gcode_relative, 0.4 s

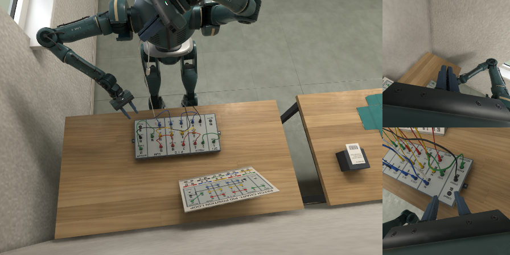R 415 -225 155, 51 37 -78, 59 -81 0, 38. L 431 -73 730, 32 -79 -52, -94 -34 -6, 3. Base. Camera 908 -9 1243, -33 8 -94, 11 99 4

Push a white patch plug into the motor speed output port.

T2 G91 G1 X-20.0 Y-15.8 Z1.1 A0.0 B0.0 C0.0 S5.8
